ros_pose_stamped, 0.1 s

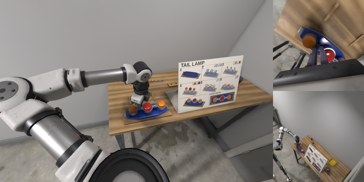R 566 -84 87, 0 1 -100, 83 -56 0, 12. Base. Camera 250 -13 533, 69 -11 -71, -16 -99 0
pose: {position: {x: 0.5658, y: -0.0838, z: 0.0871}, orientation: {x: -0.884, y: -0.467, z: -0.002, w: 0.002}}
gripper: {position: 0.0118}
base: {forward: 0.0000, left: 0.0000, turn_left: 0.000}

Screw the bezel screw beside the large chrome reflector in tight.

pose: {position: {x: 0.5658, y: -0.0838, z: 0.0791}, orientation: {x: -0.883, y: -0.470, z: -0.002, w: 0.002}}
base: {forward: -0.0001, left: -0.0001, turn_left: 0.000}
